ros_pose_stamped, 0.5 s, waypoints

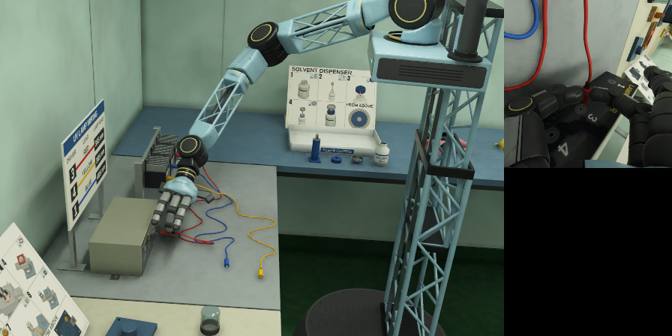R 694 387 47, 5 79 -61, -13 61 78, 6, tips 0 -18 158, 30 92 177, 0 11 160, -30 92 177. Camera 289 1747 898, 12 -91 -41, -99 -15 6
pose: {position: {x: 0.6944, y: 0.3871, z: 0.0475}, orientation: {x: -0.046, y: 0.895, z: 0.441, w: 0.050}}
gripper: {position: 0.0060}
thumb: {thumb_x: 0.0000, thumb_y: -0.0182, thumb_z: 0.1575}
index: {index_x: 0.0303, index_y: 0.0916, index_z: 0.1770}
middle: {middle_x: 0.0000, middle_y: 0.0111, middle_z: 0.1595}
ring: {ring_x: -0.0303, ring_y: 0.0924, ring_z: 0.1772}

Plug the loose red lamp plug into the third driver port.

pose: {position: {x: 0.7118, y: 0.3870, z: 0.0417}, orientation: {x: -0.076, y: 0.896, z: 0.435, w: 0.056}}
gripper: {position: 0.0000}
thumb: {thumb_x: 0.0000, thumb_y: -0.0102, thumb_z: 0.1535}
index: {index_x: 0.0303, index_y: 0.0938, index_z: 0.1764}
middle: {middle_x: 0.0000, middle_y: -0.0009, middle_z: 0.1525}
ring: {ring_x: -0.0303, ring_y: 0.0937, ring_z: 0.1758}
